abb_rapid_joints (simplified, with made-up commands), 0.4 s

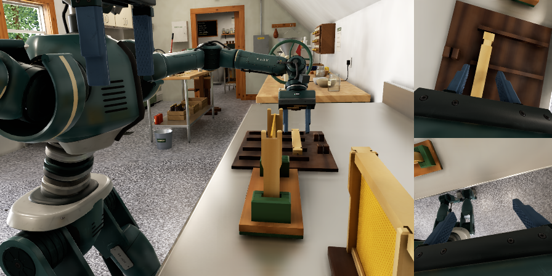R joints 163 72 -124 113 -56 116 -137, 298 -353 1206, -1 1 -100, -1 -100 0, 110. L joints 102 60 -112 73 -51 76 -84, 516 343 973, 0 -50 -87, -100 -1 0, 52. Torso joints 395. Base. Camera 478 -732 1224, -22 94 -25, 98 21 -4
T_ROB_R: MoveAbsJ [163.5,72.3,-124.0,112.8,-55.6,116.1,-137.3], v10, fine, tool0;
T_ROB_R: g_MoveTo 110.0;
T_ROB_L: MoveAbsJ [102.2,59.5,-112.3,73.2,-50.6,75.8,-84.0], v10, fine, tool0;
T_ROB_L: g_MoveTo 52.3;
Set_torso [394.9];
Set_base [0.0,0.0,0.0];

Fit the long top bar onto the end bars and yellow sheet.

T_ROB_L: MoveAbsJ [97.5,58.8,-112.1,71.9,-50.6,72.6,-87.0], v100, fine, tool0;
Set_base [0.0,0.1,0.0];
